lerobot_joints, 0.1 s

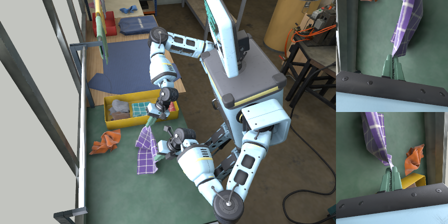R joints 129 18 -116 121 57 -64 20, 469 -19 158, 53 15 -83, 84 4 54, 2. L joints 96 53 -82 135 47 -82 -7, 455 182 155, 54 -9 -84, -84 -4 -54, 2. Torso joints 444. Base. Camera 522 714 1086, -14 -65 -75, -98 19 2
{"right_j1.pos": 129.4, "right_j2.pos": 18.1, "right_j3.pos": -116.2, "right_j4.pos": 120.7, "right_j5.pos": 56.7, "right_j6.pos": -64.4, "right_j7.pos": 19.9, "right_grip.pos": 2, "left_j1.pos": 95.5, "left_j2.pos": 53.2, "left_j3.pos": -82.4, "left_j4.pos": 135.4, "left_j5.pos": 47.2, "left_j6.pos": -82.4, "left_j7.pos": -6.8, "left_grip.pos": 2, "t1.pos": 443.9, "forward.pos": 0.0, "left.pos": 0.0, "turn_left.pos": 0.0}

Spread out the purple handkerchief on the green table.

{"right_j1.pos": 127.9, "right_j2.pos": 16.9, "right_j3.pos": -117.7, "right_j4.pos": 122.0, "right_j5.pos": 56.0, "right_j6.pos": -64.8, "right_j7.pos": 22.5, "right_grip.pos": 5, "left_j1.pos": 93.2, "left_j2.pos": 53.0, "left_j3.pos": -84.0, "left_j4.pos": 137.0, "left_j5.pos": 45.3, "left_j6.pos": -83.3, "left_j7.pos": -4.5, "left_grip.pos": 4, "t1.pos": 443.4, "forward.pos": -0.1, "left.pos": 0.1, "turn_left.pos": 0.0}
